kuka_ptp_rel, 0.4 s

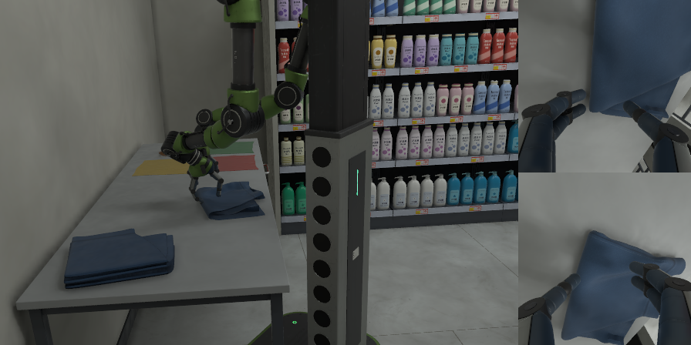R joints -23 11 69 29 -63 117, 491 -12 888, -5 -14 -99, -22 -96 15, 70, tips 0 -43 145, 12 43 147, -12 45 147. L joints -3 -4 80 42 -104 58, 354 116 875, -10 -14 -98, -56 -81 18, 52, tips 0 35 145, 12 -34 147, -12 -34 147. Torso joints 837. Base. Camera -746 1283 1452, 57 -77 -30, -81 -58 -4

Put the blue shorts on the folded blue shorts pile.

R: PTP_REL {A1 -2.12, A2 2.04, A3 -2.62, A4 -5.72, A5 5.62, A6 13.77}
R: GRIP(57.1)
R: SET_thumb({thumb_x 0.0, thumb_y 4.8, thumb_z 0.0})
R: SET_index({index_x 0.0, index_y -4.9, index_z 0.0})
R: SET_middle({middle_x 0.0, middle_y -5.6, middle_z 0.0})
L: PTP_REL {A1 -0.23, A2 0.78, A3 -3.27, A4 -0.27, A5 2.01, A6 -1.53}
L: GRIP(51.7)
